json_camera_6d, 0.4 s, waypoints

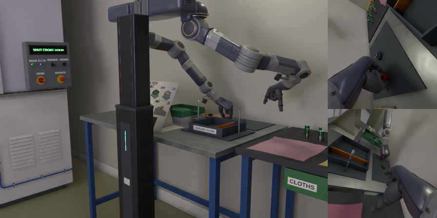R 545 -18 1512, -6 94 33, -39 -33 86, 70, tips 15 -12 123, 16 104 124, 6 43 74, -10 40 66, -21 39 60. L 399 56 1892, 24 84 49, -82 -9 57, 9, tips 15 -29 124, 15 -63 125, 7 -44 67, -10 -40 59, -21 -40 54. Base. Camera 1270, -1 -99 -17
{"right": {"position": [0.545, -0.018, 1.512], "rotation": [-0.919, 0.072, -0.388, -0.389, -0.325, 0.862], "gripper": 0.070, "thumb": [0.015, -0.012, 0.123], "index": [0.016, 0.104, 0.124], "middle": [0.006, 0.043, 0.074], "ring": [-0.010, 0.040, 0.066], "little": [-0.021, 0.039, 0.060]}, "left": {"position": [0.399, 0.056, 1.892], "rotation": [-0.520, 0.537, -0.664, -0.819, -0.093, 0.566], "gripper": 0.009, "thumb": [0.015, -0.029, 0.124], "index": [0.015, -0.063, 0.125], "middle": [0.007, -0.044, 0.067], "ring": [-0.010, -0.040, 0.059], "little": [-0.021, -0.040, 0.054]}, "base": [0.000, 0.000, 0.000]}

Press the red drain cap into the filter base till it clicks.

{"right": {"position": [0.545, -0.018, 1.512], "rotation": [-0.919, 0.072, -0.388, -0.389, -0.325, 0.862], "gripper": 0.071, "thumb": [0.015, -0.012, 0.123], "index": [0.015, 0.106, 0.124], "middle": [0.006, 0.043, 0.074], "ring": [-0.010, 0.040, 0.066], "little": [-0.021, 0.039, 0.060]}, "left": {"position": [0.399, 0.041, 1.890], "rotation": [-0.520, 0.537, -0.664, -0.819, -0.093, 0.566], "gripper": 0.000, "thumb": [0.016, -0.044, 0.120], "index": [0.017, -0.051, 0.121], "middle": [0.007, -0.044, 0.063], "ring": [-0.010, -0.041, 0.057], "little": [-0.021, -0.041, 0.052]}, "base": [0.000, 0.000, 0.000]}
